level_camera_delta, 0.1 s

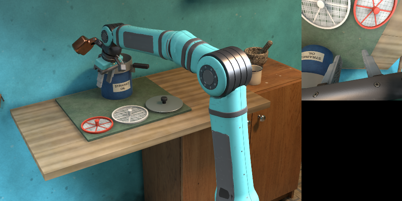R -212 663 1524, -28 93 23, -63 0 -78, 44. Base. Camera 827, -2 44 90, 100 4 0

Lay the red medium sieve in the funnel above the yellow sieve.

R494536450506505507500 B500500500
